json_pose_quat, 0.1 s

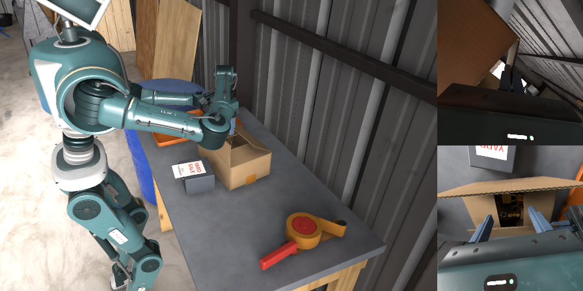R 475 -78 975, 0 0 -100, -26 97 0, 75. L 546 37 923, 27 -96 -9, 50 5 86, 3. Base. Camera 49 -1044 1609, 32 76 -56, 92 -39 -1
{"right": {"position": [0.475, -0.078, 0.975], "rotation": [0.001, -0.129, 0.992, 0.000], "gripper": 0.075}, "left": {"position": [0.546, 0.037, 0.923], "rotation": [0.668, 0.683, 0.285, -0.083], "gripper": 0.003}, "base": [0.000, 0.000, 0.000]}

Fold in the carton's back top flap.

{"right": {"position": [0.467, -0.066, 1.007], "rotation": [-0.002, -0.278, 0.961, 0.000], "gripper": 0.070}, "left": {"position": [0.547, 0.037, 0.922], "rotation": [0.668, 0.684, 0.283, -0.080], "gripper": 0.000}}
